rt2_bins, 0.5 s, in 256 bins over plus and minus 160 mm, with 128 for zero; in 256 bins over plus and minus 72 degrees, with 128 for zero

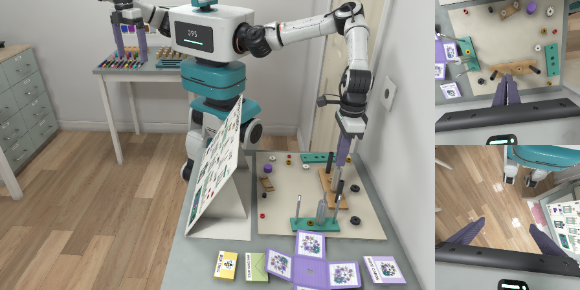R 354 -117 1166, 0 0 -100, 0 100 0, 128. L 205 661 942, 0 -1 -100, -81 -58 0, 5. Base. Camera 1054 912 1539, -63 -56 -55, -65 76 -3

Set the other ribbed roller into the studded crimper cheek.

0 128 128 128 128 128 128 0 128 128 142 128 128 128 255 128 128 128
